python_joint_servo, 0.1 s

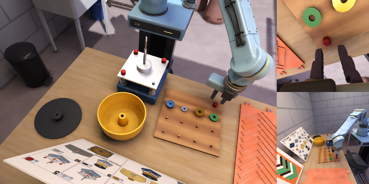R joints -43 60 -5 61 -15 70 32, 564 438 56, 0 -1 -100, -22 -98 1, 27. Torso joints 541. Base. Camera 1016 275 605, -55 -19 -82, -37 93 3
arm.servo_j([-0.757, 1.051, -0.088, 1.057, -0.259, 1.229, 0.552])
arm.gripper.move(0.027)
torso.move(0.541)
base.move(0.000, 0.000, 0.000)

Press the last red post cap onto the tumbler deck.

arm.servo_j([-0.757, 1.064, -0.086, 1.052, -0.253, 1.213, 0.558])
